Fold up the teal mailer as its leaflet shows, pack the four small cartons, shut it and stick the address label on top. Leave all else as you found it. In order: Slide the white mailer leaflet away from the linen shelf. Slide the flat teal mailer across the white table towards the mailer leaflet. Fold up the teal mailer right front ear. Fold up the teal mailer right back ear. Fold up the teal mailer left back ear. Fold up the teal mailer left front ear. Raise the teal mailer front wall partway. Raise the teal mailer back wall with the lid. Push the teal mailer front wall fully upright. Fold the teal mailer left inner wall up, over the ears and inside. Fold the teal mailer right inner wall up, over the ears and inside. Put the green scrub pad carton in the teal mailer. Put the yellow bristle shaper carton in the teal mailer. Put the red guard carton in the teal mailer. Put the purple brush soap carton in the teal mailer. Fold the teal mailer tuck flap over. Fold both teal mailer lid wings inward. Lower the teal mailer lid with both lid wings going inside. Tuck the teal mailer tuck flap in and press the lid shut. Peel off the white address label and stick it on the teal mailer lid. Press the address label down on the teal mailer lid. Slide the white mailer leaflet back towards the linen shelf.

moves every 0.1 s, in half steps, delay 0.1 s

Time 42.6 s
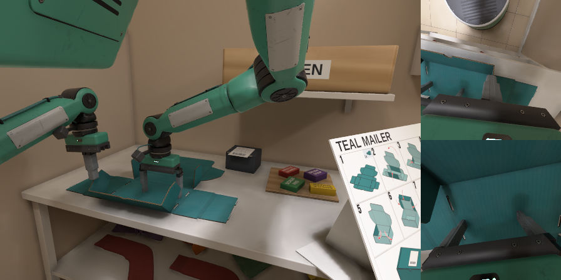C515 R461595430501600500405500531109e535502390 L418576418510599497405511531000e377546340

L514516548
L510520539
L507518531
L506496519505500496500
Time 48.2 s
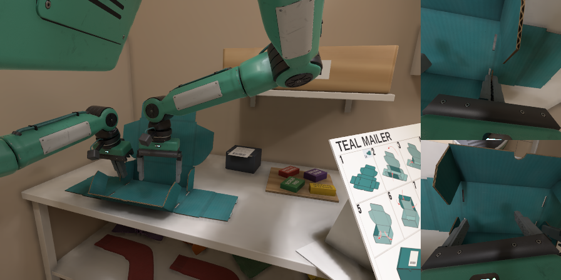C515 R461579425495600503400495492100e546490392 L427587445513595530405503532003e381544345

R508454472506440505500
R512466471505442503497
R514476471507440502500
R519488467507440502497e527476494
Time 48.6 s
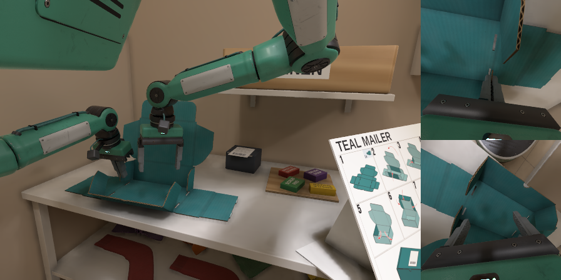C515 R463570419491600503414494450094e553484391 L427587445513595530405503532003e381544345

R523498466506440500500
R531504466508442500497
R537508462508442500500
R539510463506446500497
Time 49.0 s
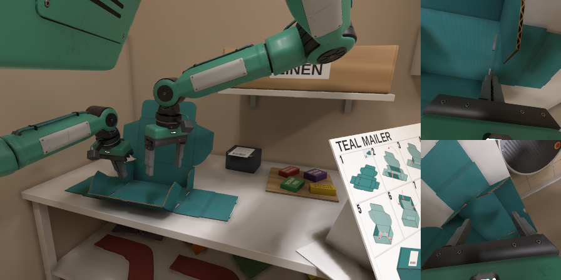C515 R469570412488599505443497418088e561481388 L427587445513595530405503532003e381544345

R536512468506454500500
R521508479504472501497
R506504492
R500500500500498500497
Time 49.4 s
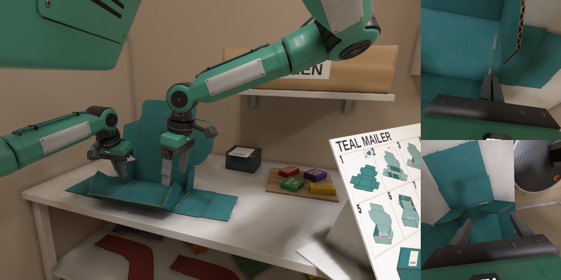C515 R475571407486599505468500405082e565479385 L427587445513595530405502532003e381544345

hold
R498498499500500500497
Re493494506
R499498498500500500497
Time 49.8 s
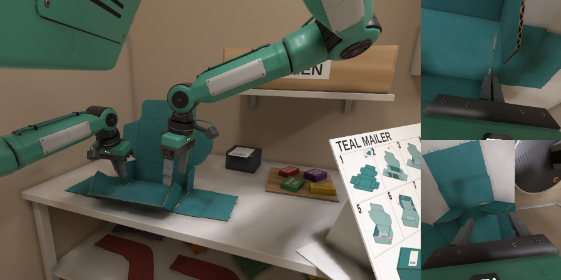C515 R475572407486599505469500405076e565479385 L427587445513595530405503532003e381544345

hold
R499500498499502498497
hold
R498500499500500500497
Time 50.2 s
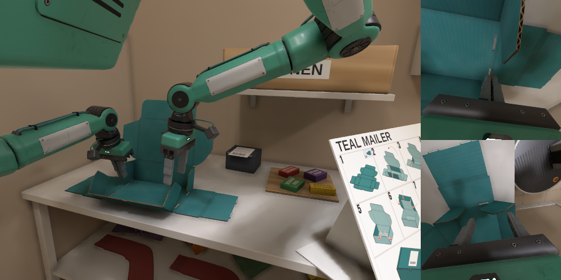C515 R475571407487599504468500405070e565478386 L427587445513595530405503532003e381544345

hold
R499500498500500500497
hold
R500502500500500500496 L500510494498500499490
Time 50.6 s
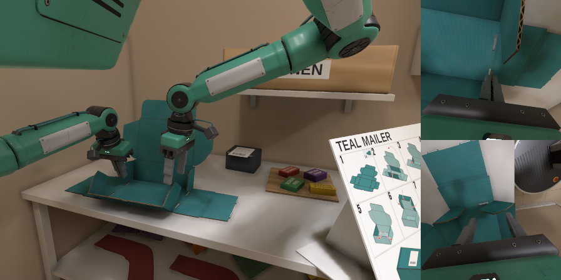C515 R475572407487599504468500405064e565479386 L427587445513595530405503532003e381544345

R502516499500496500500 L498524486
R504530501500494500500 L495536476
R507522517 L495536476
R510506534
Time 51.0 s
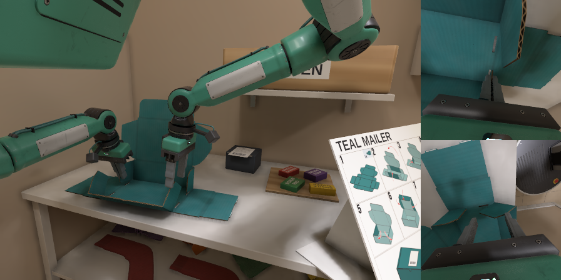C515 R476576407486599504471500404060e564480385 L426589444513593533405502532003e380545341

R514504548
R515508550
R512512547
R510516541502500499492
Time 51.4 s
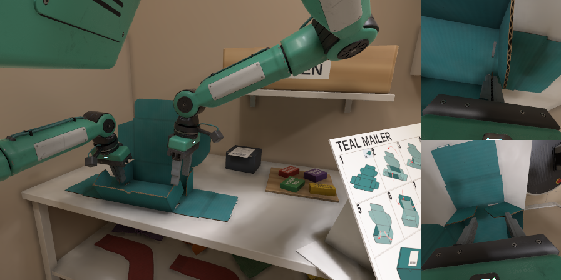C515 R478576417486599503470499404060e564479386 L426590443513594532405502532002e380545341

R507518529
R503518518502500499488
R500516508
R501516502502500499485
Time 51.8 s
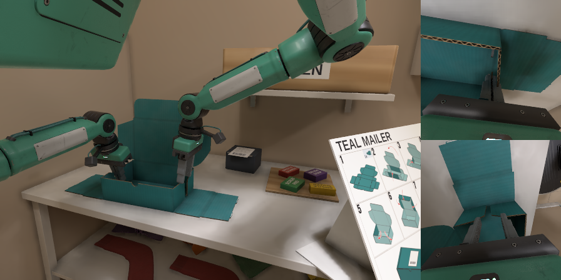C515 R479579422486599504471499404041e562481387 L426590443513594532405502532002e380545341

R500520500e491506505 L500516492
R502522499
R501518498501500498500
hold
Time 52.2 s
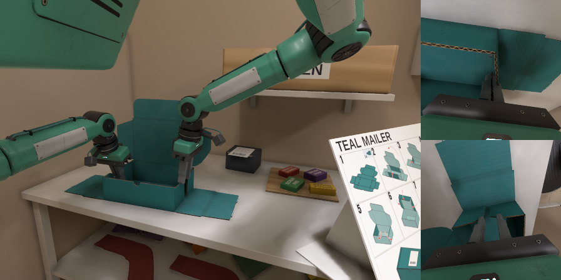C515 R479580422486599504471500404025e562481387 L426590443513594532405502532002e380545341

hold
L501508496491500498520
L499496498491498498500
L498474492493494498500
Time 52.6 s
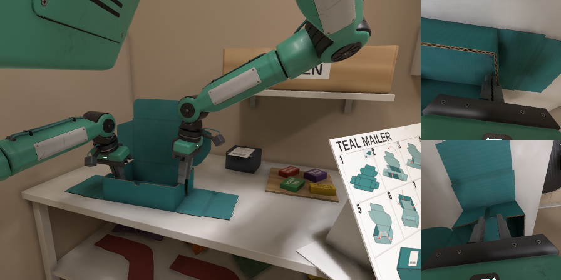C515 R479580422486599504471500404025e562481387 L426590443513595530405502532019e380545342

R501518496498500499514 L497444489495490497500
R498522494486500502500 L491428492491492497500
R494526493475500506500 L484422503486496496500
R494534493478500504500 L472446512484500496500
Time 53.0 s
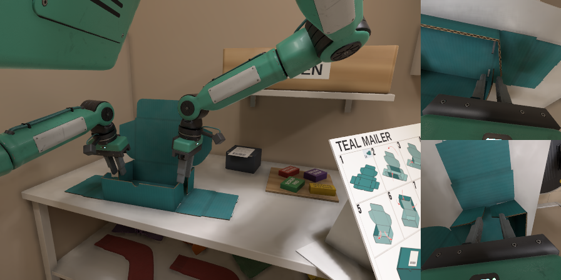C515 R479579422485599498471493405037e561481388 L425578441513596526404506527022e380544345

L457476515484502496478
L432498516483502499500
L407506517481502499500
L396512521482502501500
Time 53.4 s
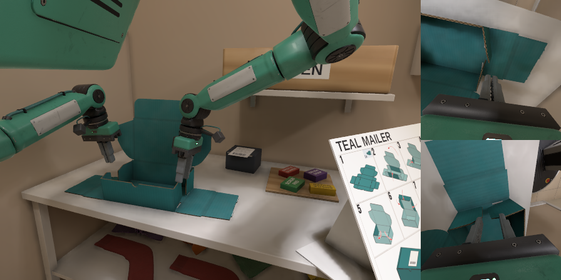C515 R478579422483598491471486405036e560482388 L413574444515598514404511527000e374541352

L397518520483502505500
L404530522481502508500
L415544521484500511500
L438560516491500513500
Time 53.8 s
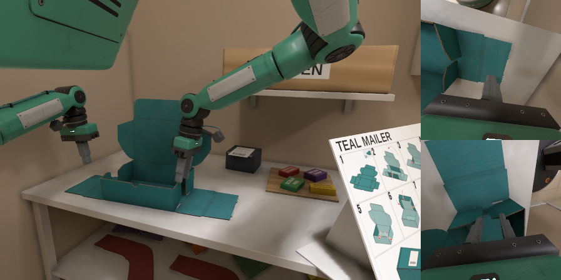C515 R478579422483598491471486405036e560482388 L392579449512599501404511527000e366535359

L465568508498500513500
L482560503501500510500
L494546502
L501536502
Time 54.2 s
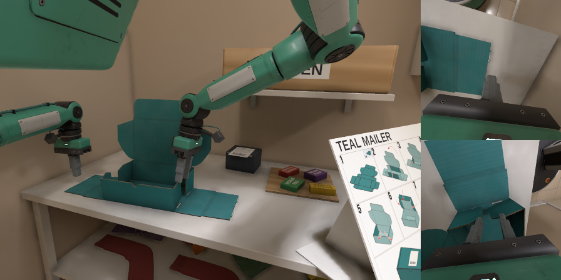C515 R478579422483598491471486405036e560482388 L385592450504600498404504526000e366535360

L501530502
L501516502
hold
hold
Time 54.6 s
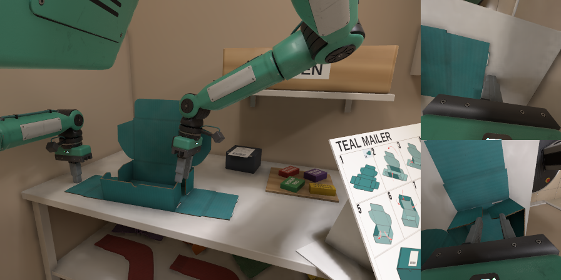C515 R478579422483598491471486405037e560482388 L385596450504600499404504526000e366535360

L504484499
L511464497
L530456489499500498500
L551464474498500494500
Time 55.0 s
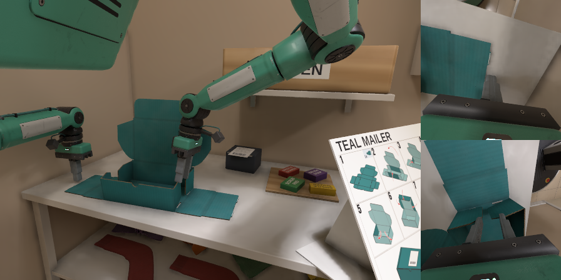C515 R478579422483598490471486405036e560482388 L386591450504600499404504526000e367535359

L574474461497500490500
L591480454497500489500
L596488457497500490500
L591494462498500492500
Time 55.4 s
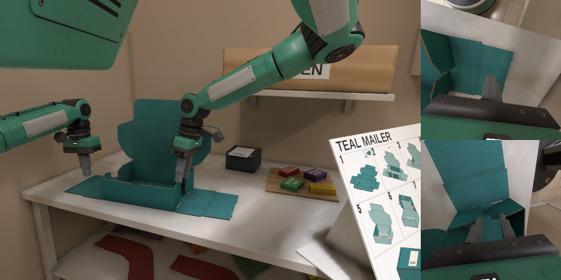C515 R477579422483598491471486405036e560482388 L403586441510599497404511526000e373540353

L571498472
L551498483
L543500489
L537502491499500498500
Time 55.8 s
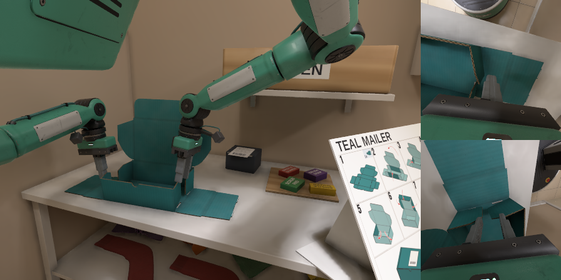C515 R477579422482598491471486405036e560482388 L416585436513599497404513526000e379541351

L533502492
L521500494
L483500505
L443500517
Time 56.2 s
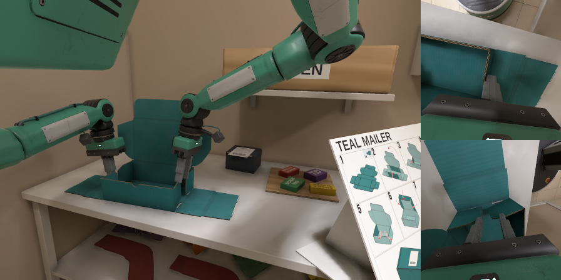C515 R477579422482598491471486405036e560482388 L422585434514599497405514526000e381542350

L415498530
L406496536501500502500
L402494544
L405492545501500504500
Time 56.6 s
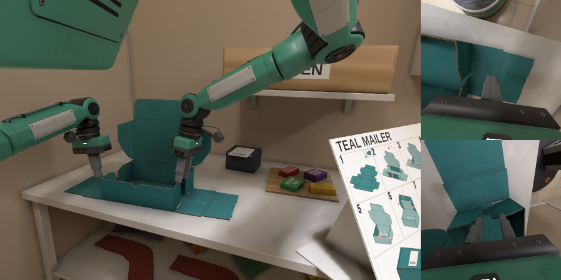C515 R477579422483598491471486405036e560482388 L404585441513599497404513526000e371539354

L415492542500500506500
L432496537502500508500
L455516524503500510500
L474540510503500511500
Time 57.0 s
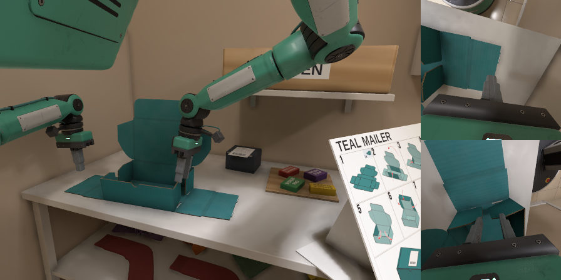C515 R477579422483598491471486405036e560482388 L387584449509600498404509526000e365535359

L489550503503500510500
L496548501
L500538500
L500532500
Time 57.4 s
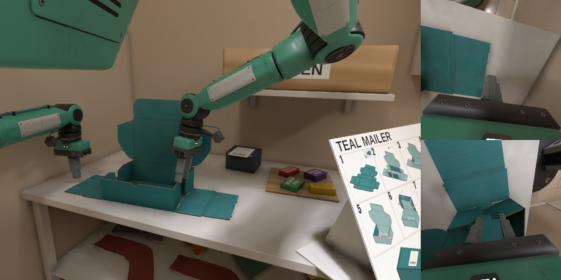C515 R477579422483598491471486405036e560482388 L385594450504600499404504526000e366535359

hold
L502506501
hold
hold
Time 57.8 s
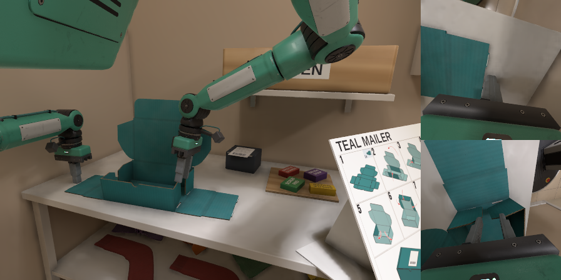C515 R477579422482598491471486405037e560482388 L385596450503600499404503526000e366535359

L510508499
L516508497
L522506496
L524504495
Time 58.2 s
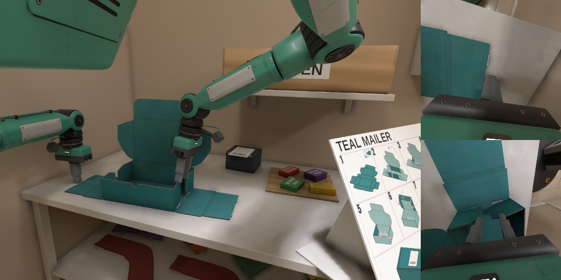C515 R477579422483598491471486405036e560482388 L386596450502600500404502526000e367535359

L517496495
L513486496498500494500
L513474496497502490500
L518468497497502489500
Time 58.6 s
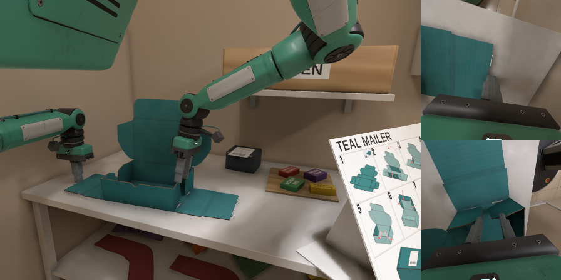C515 R477579422483598491471486405036e560482388 L387593449504600499404505527000e367535359

L522464496495500485500
L527462494494500481500
L535462492494500479500
L541466490493500475500
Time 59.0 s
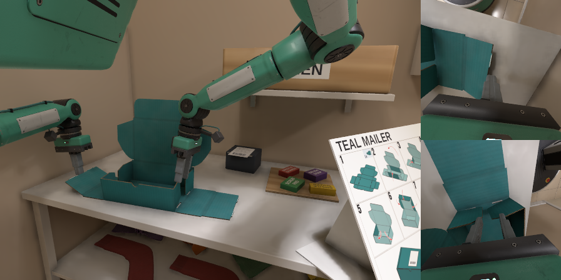C515 R477579422483598491471486405036e560482388 L390585449515599496405516526000e366535359

L545478489491500469500
L547492488490500467500
L545506489490500467500
L539514490493500469500
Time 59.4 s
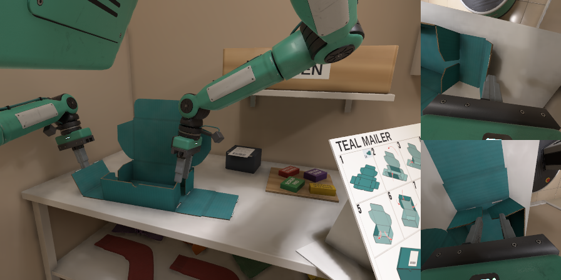C515 R477579422482598491471486405037e560482388 L398583446536593490411538524000e369535360

L531530493496500480500
L523544493498500492500
L515548495499500502500
L511544497500500508500
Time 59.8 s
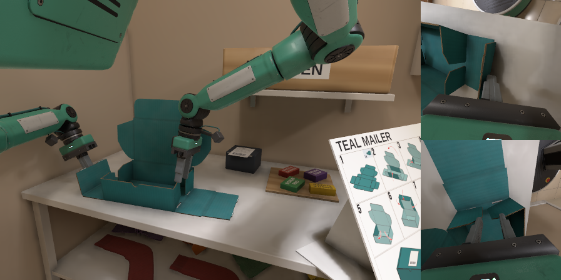C515 R477579422482598491471486405037e560482388 L402590445544589488414545524000e372536359

L511530497503500510500
L513514496
L514486498
L516466497499500498500
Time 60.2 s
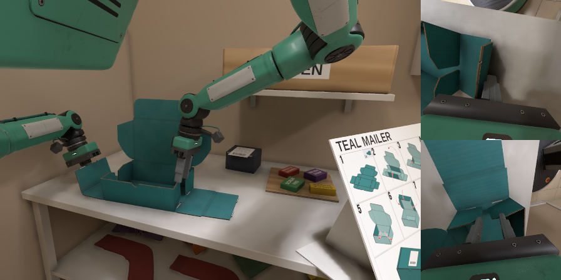C515 R477579422482598491471486405036e560482388 L403593445540591489412541524000e373537358

L520452496498502492500
L522448496495500485540
L525456494495500483540
L529470493495500485540
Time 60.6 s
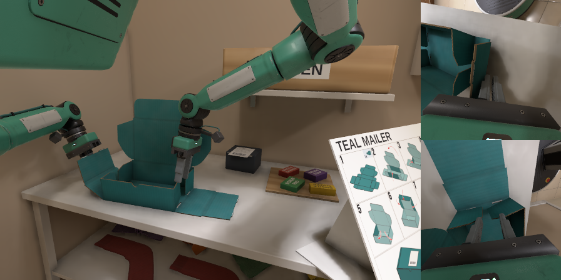C515 R477579422483598491471486405037e560482388 L406583444547587487416549523027e373537358

L524486495497500490533
hold
hold
hold
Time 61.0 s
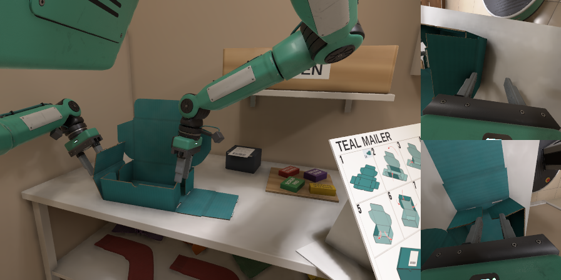C515 R477579422482598491471486405037e560482388 L409581443551585486418553523060e375537358

hold
hold
L522492496499500498500
L543486491499500496500e530504495
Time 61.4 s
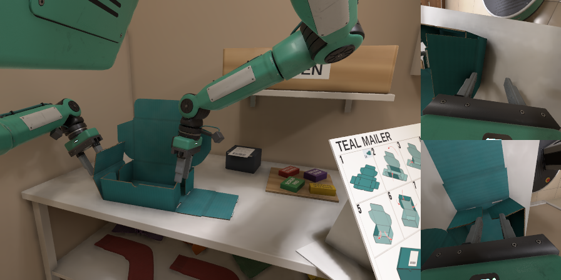C515 R477579422482598491471486405037e560482388 L410581443551585486418553523060e375537358

L559490487
L562496485502500499500
L559502487509496510500
L558504491518492520493
